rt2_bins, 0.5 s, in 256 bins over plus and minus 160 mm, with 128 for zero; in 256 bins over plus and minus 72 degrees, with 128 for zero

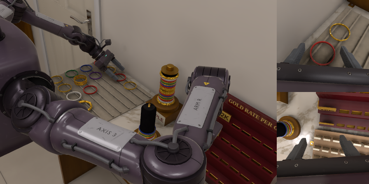R 474 -344 168, 19 20 -96, 21 -97 -15, 78. L 629 248 40, 43 -64 -64, -83 -56 0, 84. Base. Camera -62 -659 797, 54 59 -61, 76 -65 5

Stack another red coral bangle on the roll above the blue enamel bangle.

0 128 128 128 128 128 128 74 129 126 117 128 128 128 107 128 128 128
